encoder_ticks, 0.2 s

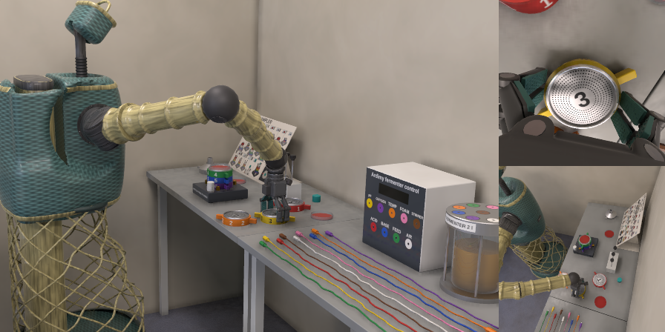R joints 128 62 28 112 -83 -58 41, 644 -444 14, 1 0 -100, -4 -100 0, 112. Torso joints 570. Base. Camera -618 -2487 780, 48 85 -23, 87 -49 2
3502,2748,2364,3317,1104,1388,2511,112,570,0,0,2048

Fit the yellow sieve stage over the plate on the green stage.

3503,2748,2363,3318,1104,1388,2516,98,570,0,0,2048
